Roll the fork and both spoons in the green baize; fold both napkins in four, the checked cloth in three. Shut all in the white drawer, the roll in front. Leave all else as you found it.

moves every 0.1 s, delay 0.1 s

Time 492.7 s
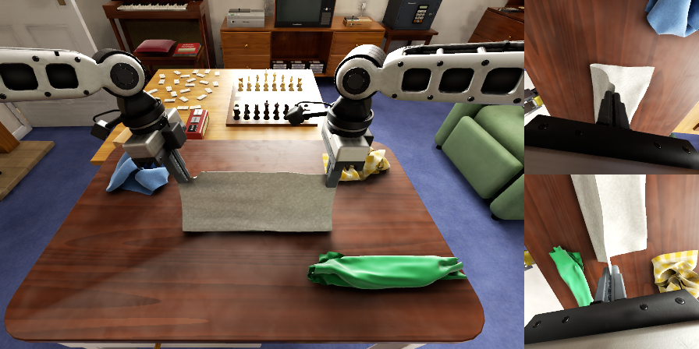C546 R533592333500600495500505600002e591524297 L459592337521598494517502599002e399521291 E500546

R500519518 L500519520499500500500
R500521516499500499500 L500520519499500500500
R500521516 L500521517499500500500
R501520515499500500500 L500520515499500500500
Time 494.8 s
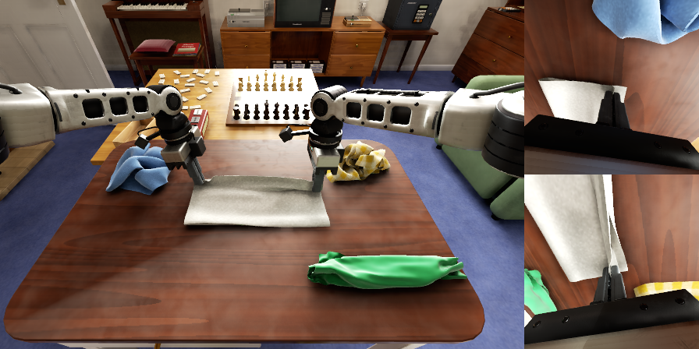C546 R533616348500598482500518598002e575540303 L459615354519597487514510598002e417537301 E500546

hold
L500501500500500501500
L499501500
hold
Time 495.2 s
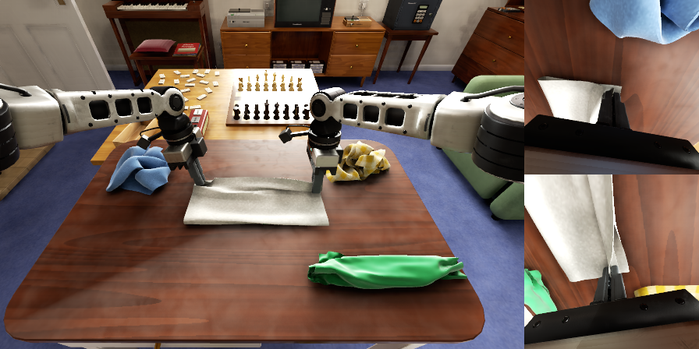C546 R533617348500598479500521598002e573541304 L459616354518597486514512598002e418538302 E500546

hold
hold
R500500500500500500512 L500501500500500500512
hold
hold
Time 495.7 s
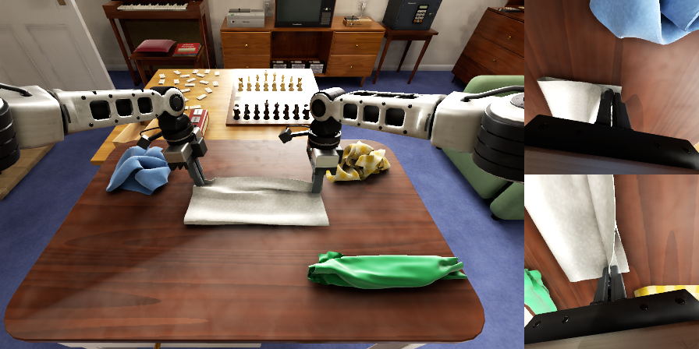C546 R533617348500598479500521598014e573541304 L459617354518597486514512598014e418538302 E500546

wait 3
R500500501 L500500502
R500500503501500500500 L500500503501499501500
R500501506503500500500e499496501 L500500505503499501500
R500501508505500500500 L499500507505499501500e499494500
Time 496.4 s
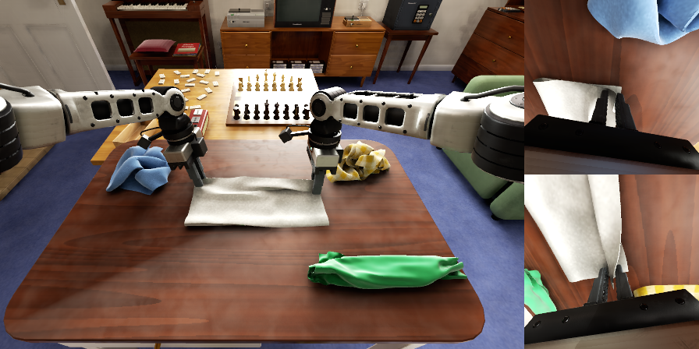C546 R533617348500598480500520598014e573541304 L459617355517598487513511599014e419538302 E500546

R500498509506499500500 L498499508505499502500
R501496509506500500500 L499497508505499502500
R502493507506500500500 L498494507506500503500
R502488505506500500500 L496488505506502503500
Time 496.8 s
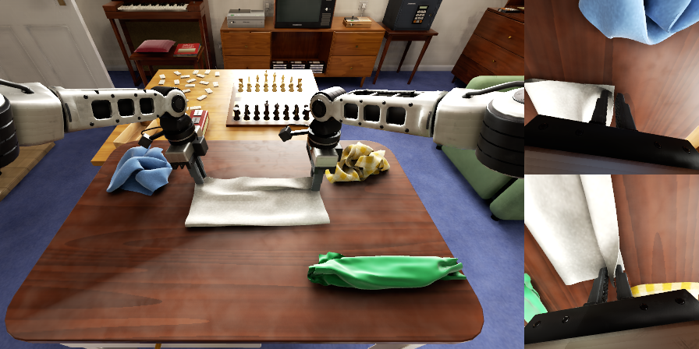C546 R533616352500599489500511599014e575539304 L459617359515599495511503599014e418536302 E500546

R501483502506500500500 L496483503506504503500
R500480499506500500500 L496482501506506504500
R498481494505500500500 L496483499505508504500
R496482489503500500500 L497485497503510504500
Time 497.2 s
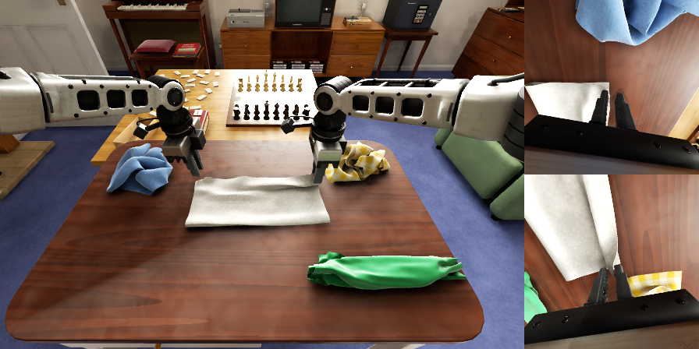C546 R533610353500600497499503600014e579535303 L457610360510599503517496598014e415531301 E500546

R494484485 L496487495501513504500
R493486483 L497489494501515504500
R492488482 L497491494501515504500
R493489484 L498492495500513504500
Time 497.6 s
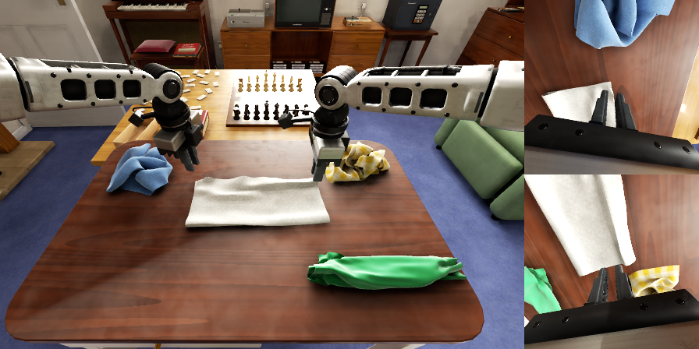C546 R531603347500600500499500600014e583530301 L456605358505600505535494593014e413527300 E500546

R495491489500500500500 L498494496500509503500e500492499
R497495493 L499496498500506502500
R499498496 L499498499
hold
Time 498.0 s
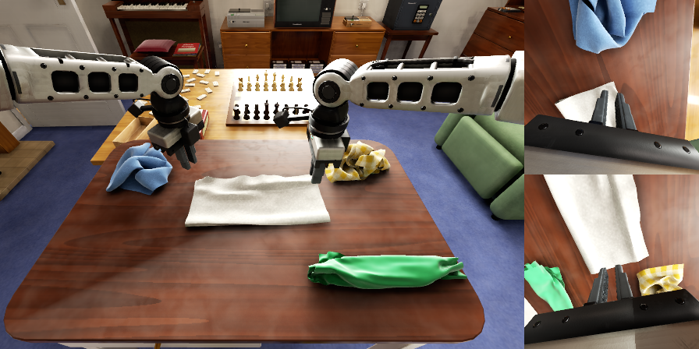C546 R529599342500600500499500600014e585527300 L455601356501600505549495587014e413524299 E500546

L500500500500500500500
hold
R499500500500500500515 L500500500500501500515
R498500498500502500500e498497501 L500500500500504500500
R495500497501504500500e497494501 L500500500500509500500
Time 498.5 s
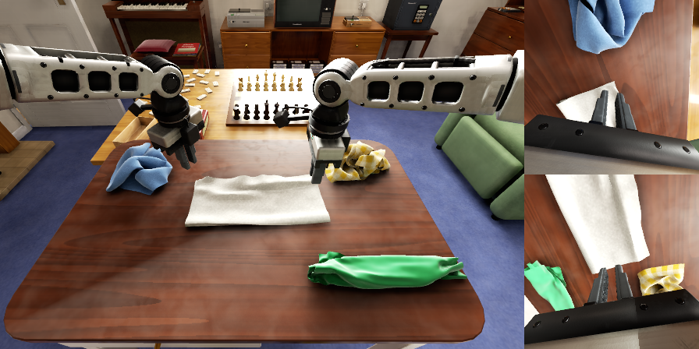C546 R529598342500600500499500600016e585527300 L455601356500600505550496586022e413523299 E500546

R491499494502506500500e497496501 L500499500500517500500
R488499492502508500500 L499499500499524501500
R485498490502511501500 L499499501498530501500
R483499489503513501500 L498499501498534501500
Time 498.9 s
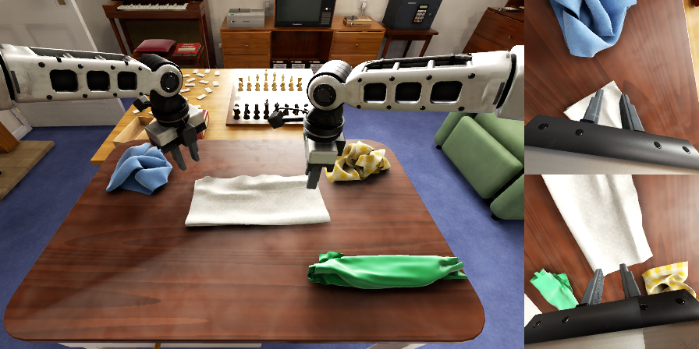C546 R525598339500600502508498600029e584526300 L455601356501600504569496572029e412524299 E500546

R482499488503513501500 L498499501499536501500e501502501
R481499488503513501500 L498498500499537501500
R481498488503514501500 L499499500499537501500
R481499489503514501500 L499500501499537501500
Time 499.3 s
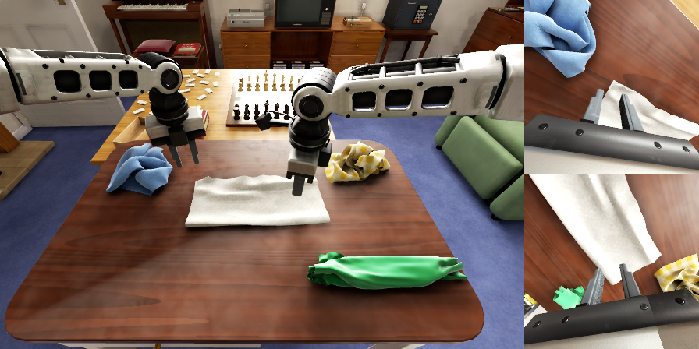C546 R517598334499600507528494596029e581525302 L454601356501600501596499527029e413526300 E500546

R480499491503514501500 L499500500499537500500e502500501
R479500491503513501500 L500499500499537500500
R479500492503513502500e485497504 L500499501500537500500
R479500492503514502500e484497504 L500500500500537500500
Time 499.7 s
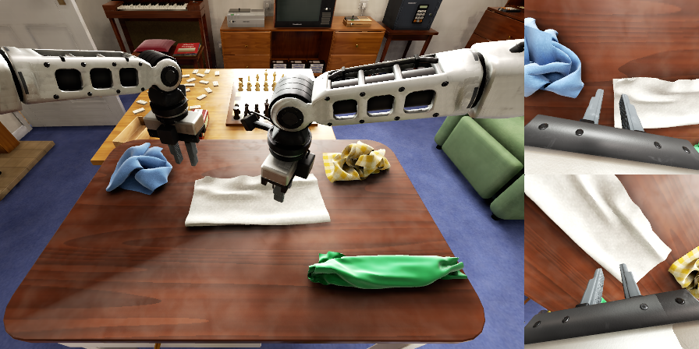C546 R509597330500599511547490588029e575524303 L454600357500600499596499472029e413526300 E500546

R479500492503514502500e482498504 L500500500500537500500
R478500492502514502500e481500504 L500500500500537500500
R478501494503514503500e482499503 L500500500501537500500
R478502495503514503500 L500500500501536500500
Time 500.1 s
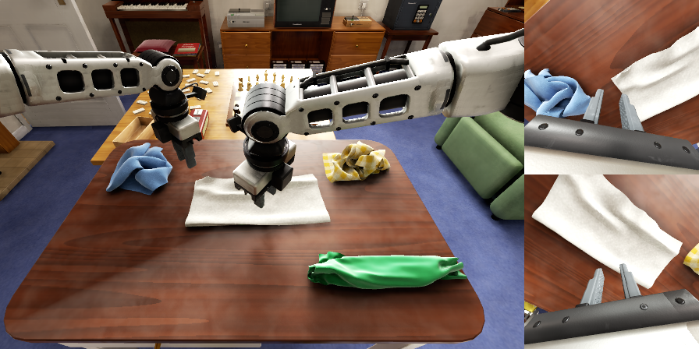C546 R499597326500599516564488576029e568523305 L454600357500600499567499426029e413527300 E500546

R477503495503513503500 L500500500500536500500
R476504496504513503500 L500500500500537500500
R476505497504514503500 L500501500500537500500e500501500
R476504497503514503500 L500500500500537500500
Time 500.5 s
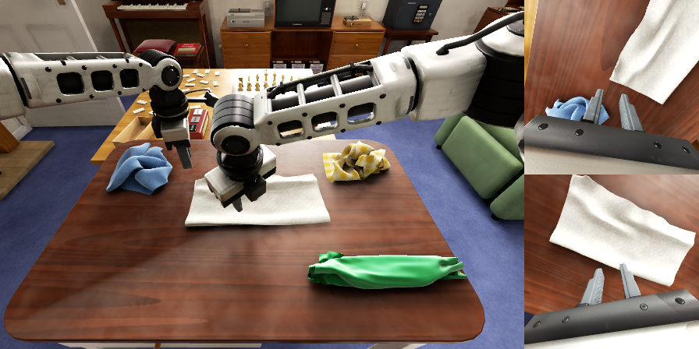C546 R489599324499598521579488560029e558524306 L454600357500600500518500402029e412529300 E500546

R476504497503513503500 L500500500500537500500
R476505497504513504500 L500502500500537500500
R476507498504514504500 L501504500500537500500e501500500
R477508499503514504500 L503507499500536500500
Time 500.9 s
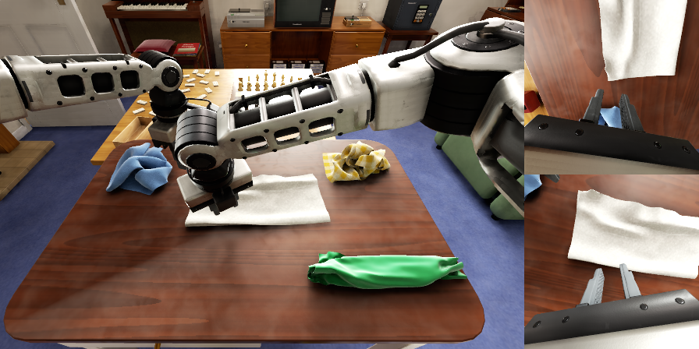C546 R478601323500596527591490539029e545527306 L454601357500600500457500410029e413529300 E500546

R477509500503513504500 L504510499500536499500
R477509500503512504500 L505513499500537499500
R477509500503513505500 L505513499500537500500
R478509501503513505500 L505513499501536500500e505506503
